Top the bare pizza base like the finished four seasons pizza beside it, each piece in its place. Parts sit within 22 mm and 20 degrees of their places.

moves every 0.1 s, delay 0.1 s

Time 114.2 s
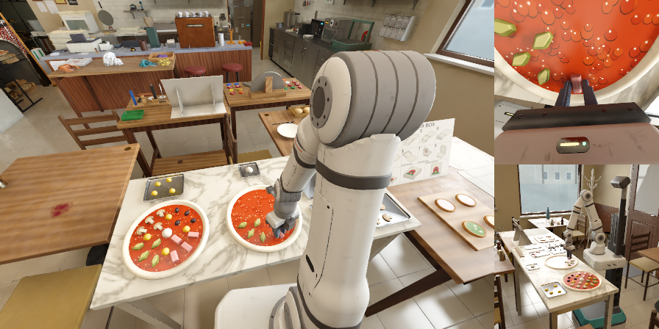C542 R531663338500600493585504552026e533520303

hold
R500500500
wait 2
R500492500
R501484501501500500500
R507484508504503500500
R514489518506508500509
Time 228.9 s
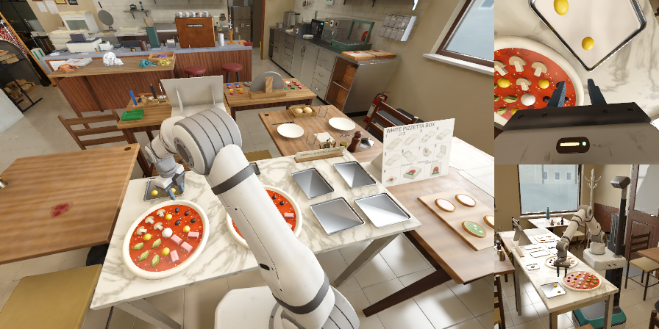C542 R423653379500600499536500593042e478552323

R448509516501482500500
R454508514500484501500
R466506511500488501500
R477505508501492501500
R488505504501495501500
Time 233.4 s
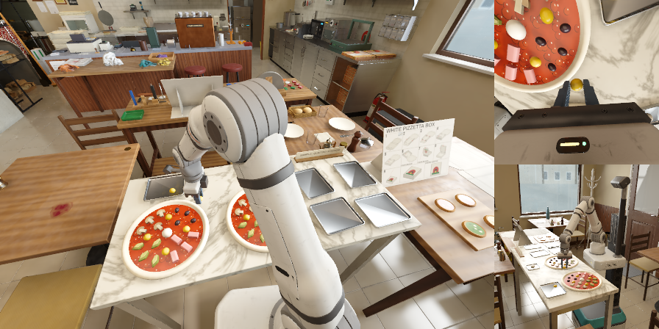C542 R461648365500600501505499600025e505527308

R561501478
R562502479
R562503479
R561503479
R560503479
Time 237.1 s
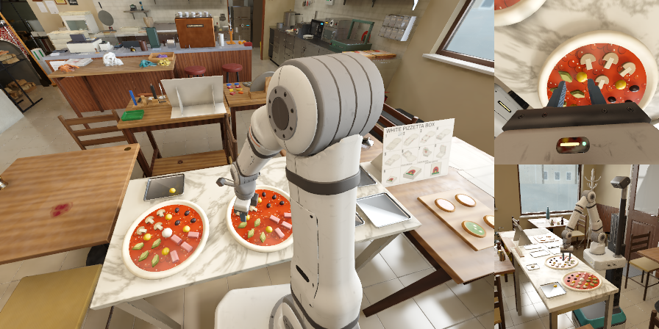C542 R493653356501600500533500594042e516522304

R441496526500517501500
R442498526500516501500
R442501526501516501500
R442502526501516501500
R442504526500516501500
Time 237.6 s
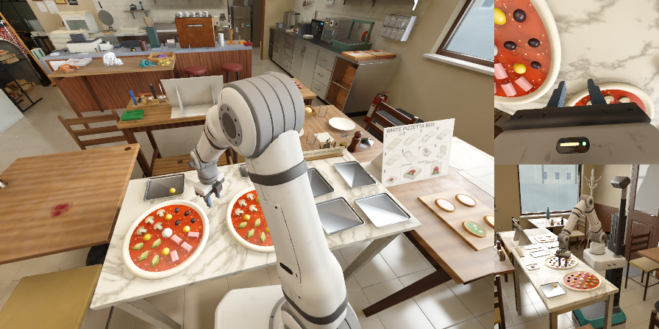C542 R462652370501600500560500580042e500532315

R442506527500517501500
R442507527500517501500
R443508525500516501500
R447509523501515501500
R454509521501513500500
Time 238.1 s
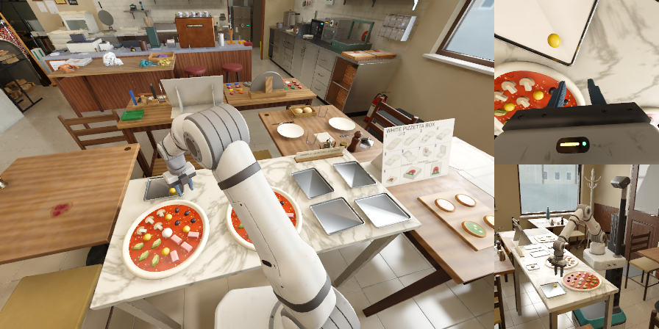C542 R431655384500600499581500558042e482551326

R465507516500510500500
R477505512500507501500
R488505506501504501500
R496506501
R500504500
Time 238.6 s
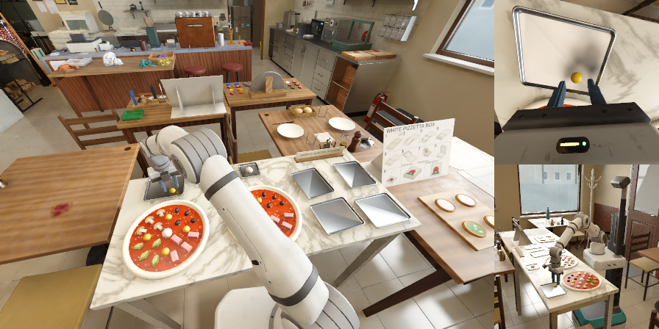C542 R417659391500600500589500546042e475562329

hold
R501500500
hold
hold
hold
R500506501
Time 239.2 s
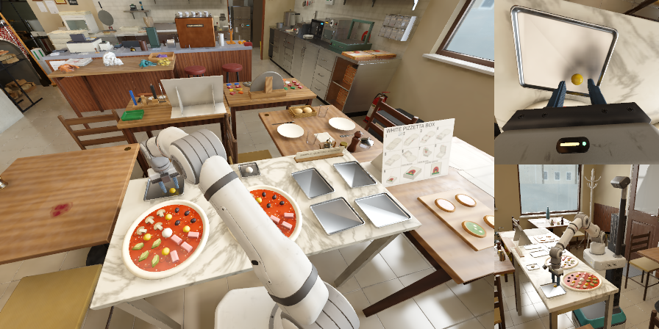C542 R417660391500600500589500546042e475562329

R500512503
R500512503
R500507501
R500503499
hold
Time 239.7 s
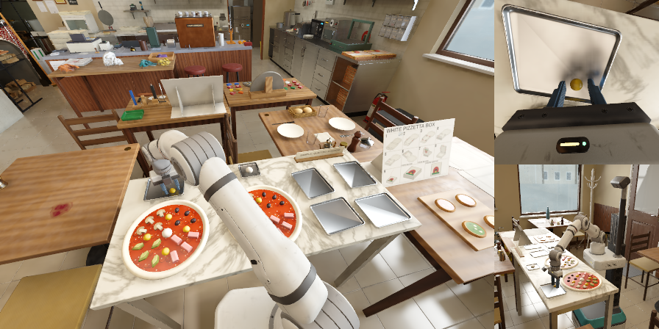C542 R417664392500600500589500546042e474565331

hold
R500500500500500500482
hold
hold
hold
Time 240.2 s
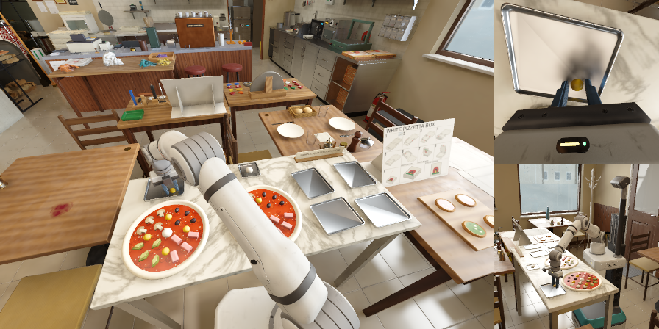C542 R417665392500600500589500546025e474565331

hold
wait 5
R500496499
R500492499
R500486500
R502482500
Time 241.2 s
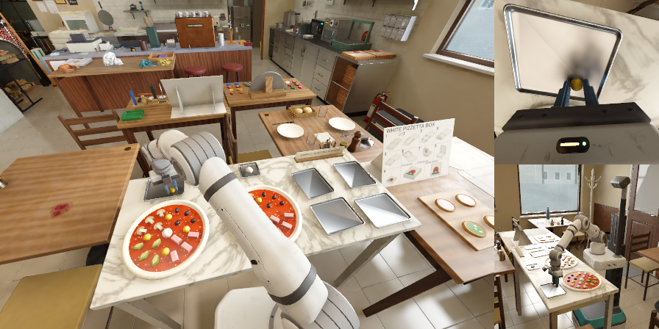C542 R417662391500600500589500546024e474563330

R511479498
R522480495
R534482492
R544486490
R552489488
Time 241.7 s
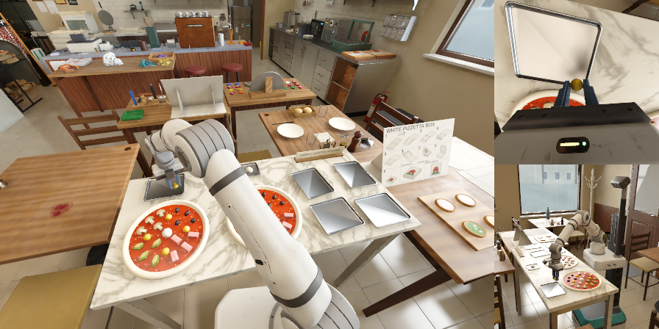C542 R428652389500600500589500546024e484549326

R556491487
R558494487
R559496487
R558497487
R558497487
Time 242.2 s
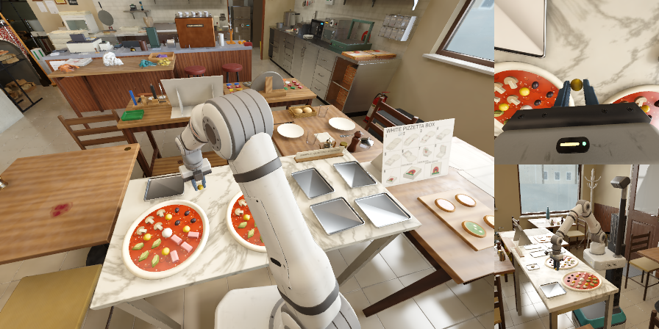C542 R459649382500600501589500546024e502534318

R558499487
R558500487
R558500487
R558501487
R558502487
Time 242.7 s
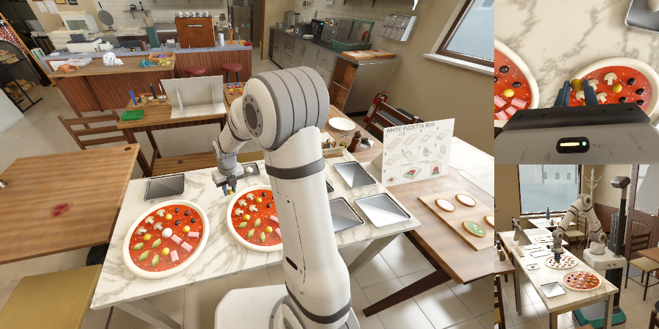C542 R490649374499600501589500546024e517525311

R558503487499499499500
R558503488
R557503488
R552504488
R546504490
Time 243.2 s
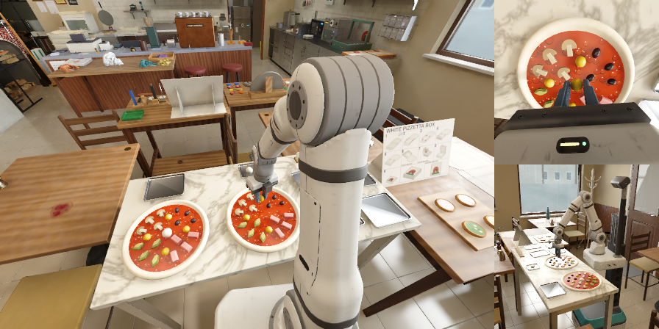C542 R521651367499600500588501547024e530521306

R535503493
R524502495
R512504498
R504506500
hold
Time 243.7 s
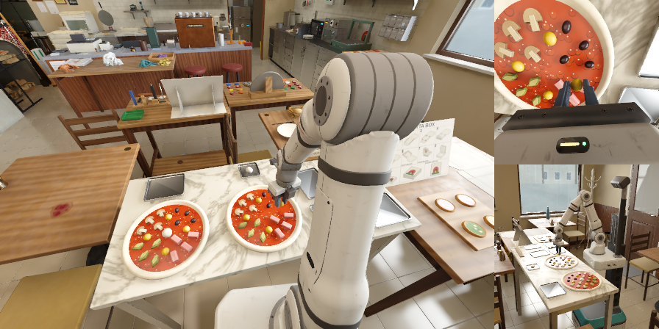C542 R535653364500600500588500547024e534521306

hold
R500500500
hold
hold
hold
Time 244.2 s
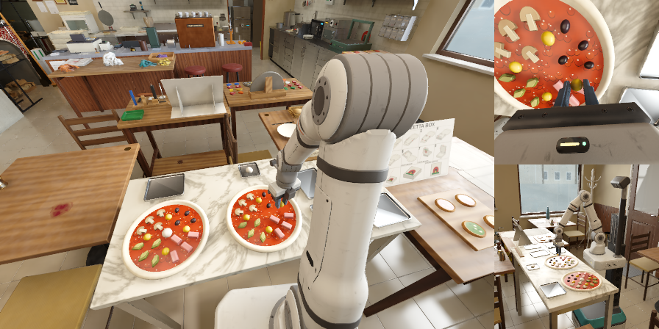C542 R535654364500600500589500547024e534521307

R500508499
R500517499
R500521500
R500519500
R500513500
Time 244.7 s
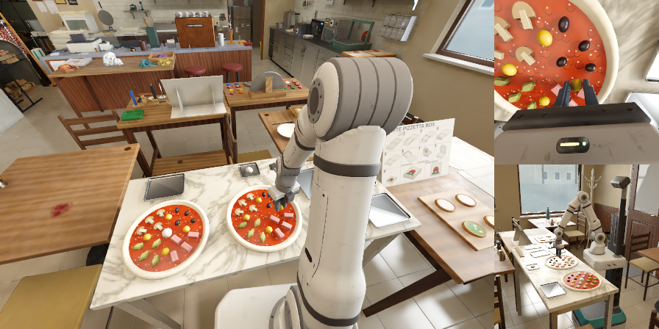C542 R535661364500600500589500546024e534525313

R500507500500500500507
R500503500
hold
hold
hold
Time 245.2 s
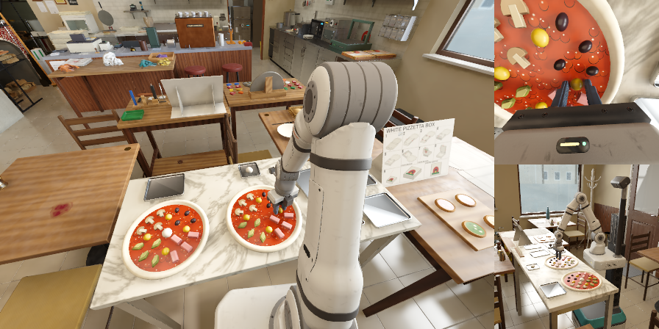C542 R535664364500600500589500546031e534526315

hold
R500491499
R499484501
R495482509500502500500
R490485519500503500520
R485486531500504500500
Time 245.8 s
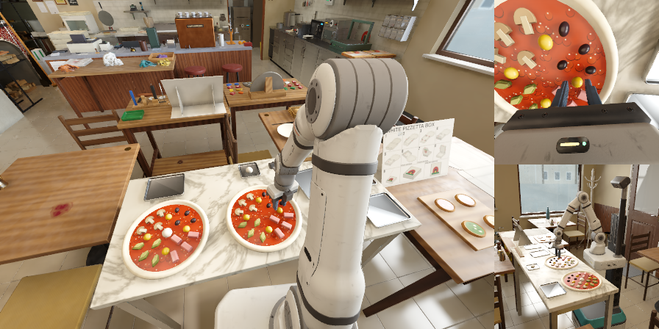C542 R533657368500600500590500544035e533524312

R481487539500505500500
R477489545500506500500
R474491550500506500500
R473495551500506501500
R474500551501506501500
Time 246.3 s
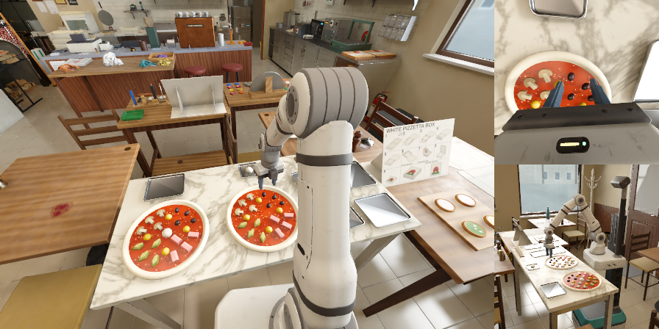C542 R521651392500600499594500535051e528531324

R474504551501506500500
R474507551501506500500
R476509547501506500500
R480509541501505500500
R484508531501504501500
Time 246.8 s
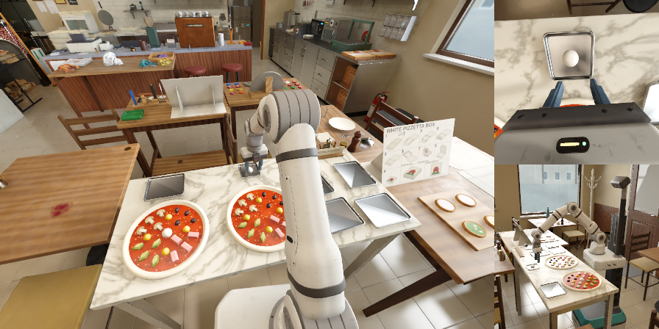C542 R508655418500600500597500524051e521546341

R489506521500503501500
R495506510
R499506503
R500504500501500500500
hold
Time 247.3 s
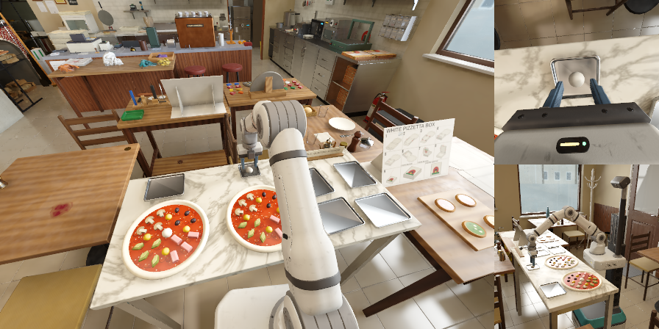C542 R505658424500600500598500522051e519552346

hold
R500509498
R500517497
R500515498
R500508499
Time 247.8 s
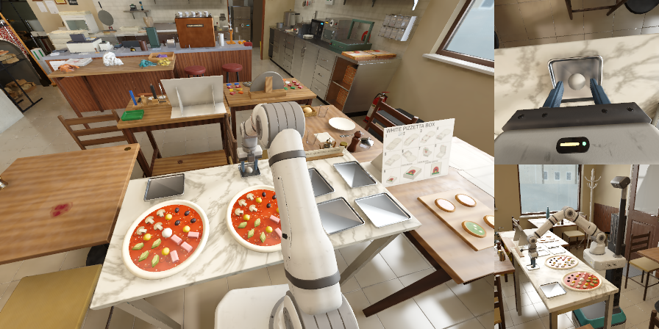C542 R505663423500600500598500522051e519554347

hold
R500501500
R500500500500500500483
hold
R500500500
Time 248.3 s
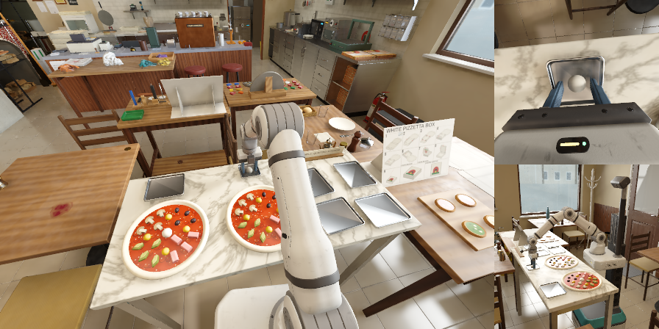C542 R505664423500600500598500522044e519554347

hold
hold
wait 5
R500496500
R500492500
R500486500
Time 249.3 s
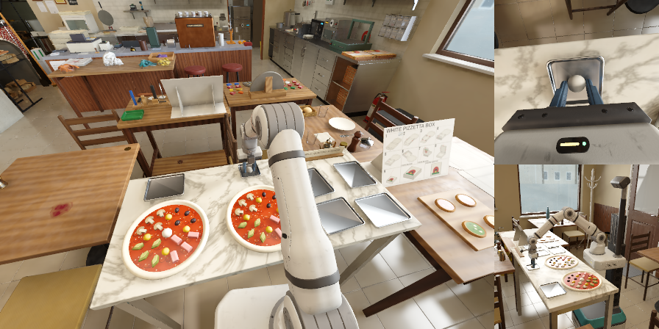C542 R505663423500600500598500522035e519553346

R501482498
R502480490
R505480480
R507482468
R509485458
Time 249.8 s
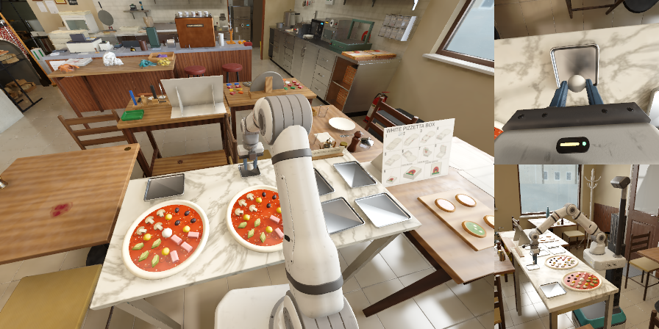C542 R507653415500600500598500522035e521544338

R511489451
R512492447
R512496446
R512499446
R512501446
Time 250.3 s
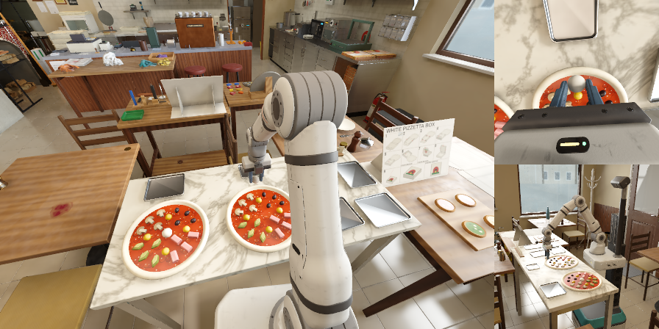C542 R512650387500600501598500521035e525528319

R512502446
R511503450
R510504457
R507503467
R505502478
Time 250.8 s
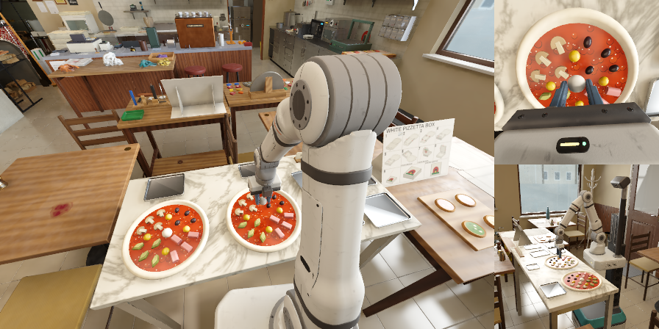C542 R518651362500600501598500521035e528521304

R503504489
R501507496
hold
hold
hold
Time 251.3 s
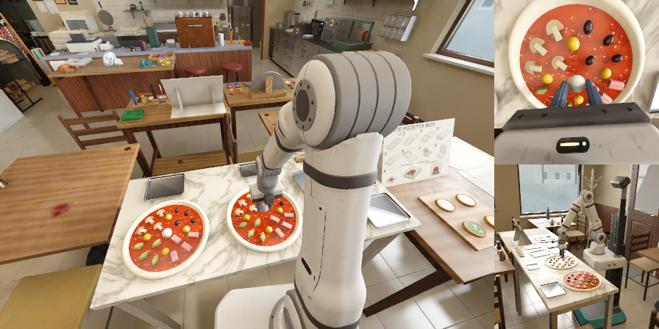C542 R518653359500600500598500521035e528521304

hold
hold
R500509500
R500517500
R500521500
R500519499
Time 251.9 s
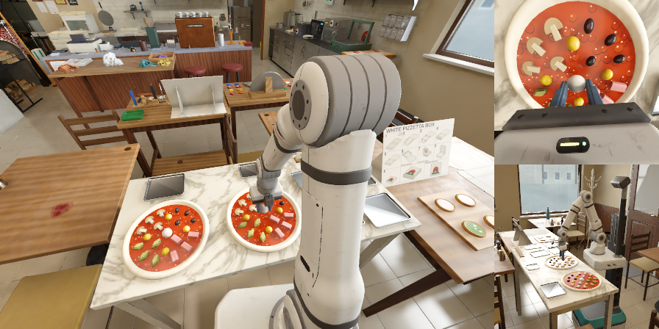C542 R518658359500600500598500521035e527523309

R500513499
R500507500500500500507
R500503500
hold
hold
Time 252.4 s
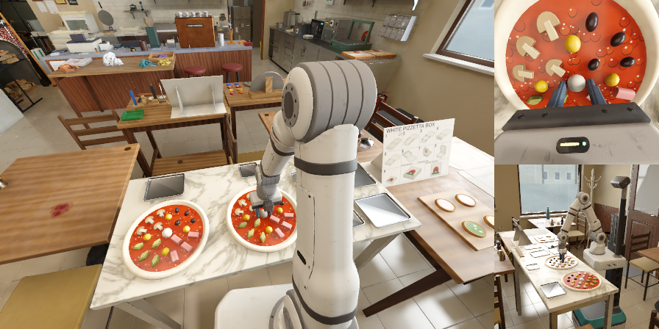C542 R518663359500600500598500521042e526525313

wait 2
R500490500
R500481500
R501481496
R502484493500500500540
R503478490500500500540
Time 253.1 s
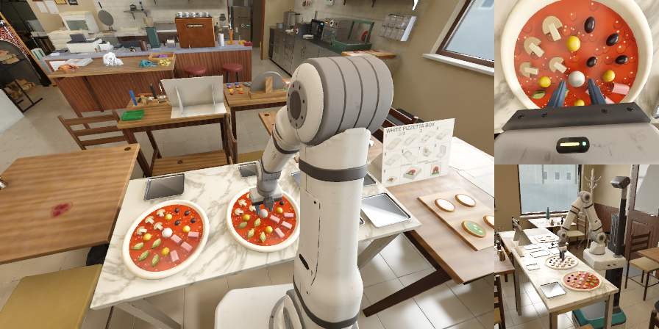C542 R518657358500600500598500521042e528521305

R503468486500500500540
R503457483500500500540
R504450483500500500540
R504448483500500500540
R504450483499500500539
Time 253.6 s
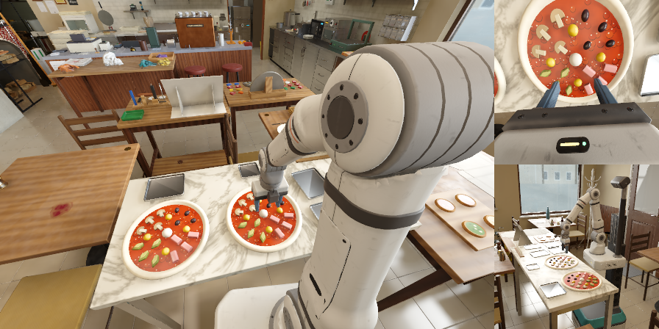C542 R520635350500600501598500522076e533514279

R504458484
R503468486
R502479489
R501488493
R501495497
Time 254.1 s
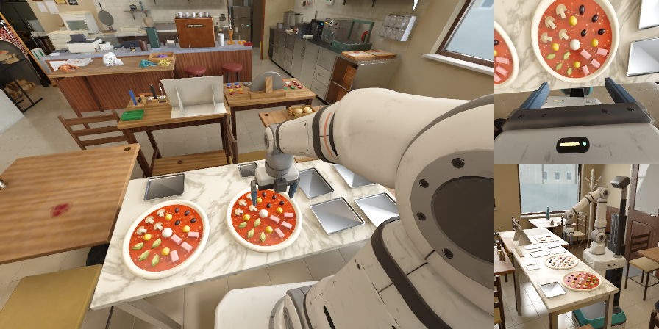C542 R521617343500600500598500522110e536514262

hold
R500497500
R500495500
R500496500
hold
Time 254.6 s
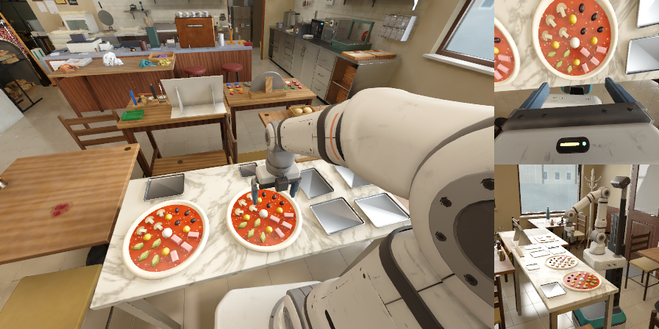C542 R522615342500600500598500522110e536514261

hold
hold
hold
hold
hold
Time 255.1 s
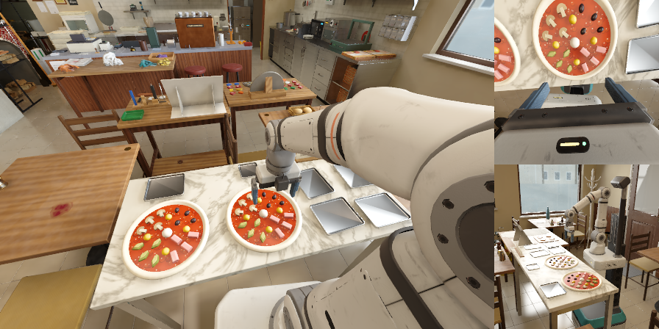C542 R522615342500600500598500522110e536514261

hold
hold
hold
hold
hold
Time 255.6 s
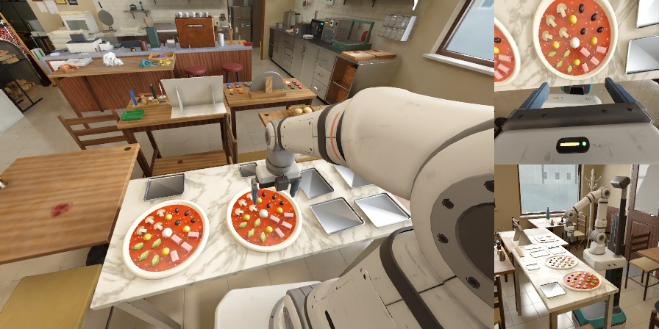C542 R522615342500600500598500522110e536514261

done
